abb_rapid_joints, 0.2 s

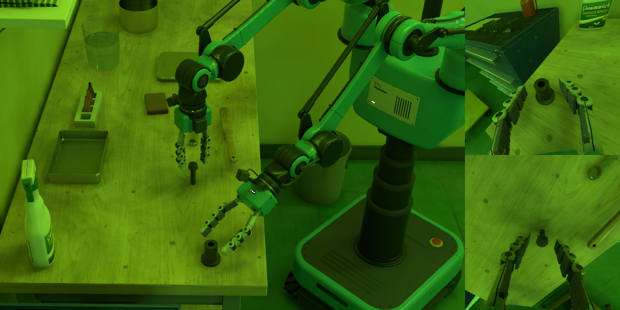R joints -1 72 107 0 90 -74, 784 -162 83, 0 0 -100, -97 26 0, 52. L joints -7 76 134 0 30 0, 927 74 58, 86 -10 -50, -12 -99 0, 67. Torso joints 282. Camera 1819 966 1275, -57 -55 -61, -70 71 2
T_ROB_R: MoveAbsJ [-1.3,71.9,107.1,-0.2,89.6,-73.6], vmax, fine, tool0;
T_ROB_R: g_MoveTo 52.1;
T_ROB_L: MoveAbsJ [-6.7,75.6,134.0,-0.2,29.8,0.1], vmax, fine, tool0;
T_ROB_L: g_MoveTo 66.7;
Set_torso [282.0];

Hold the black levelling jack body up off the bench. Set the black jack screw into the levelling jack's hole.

T_ROB_R: MoveAbsJ [-1.3,72.3,107.7,-0.2,89.6,-73.6], vmax, fine, tool0;
T_ROB_L: MoveAbsJ [-6.5,79.9,133.2,0.5,29.6,-0.1], vmax, fine, tool0;
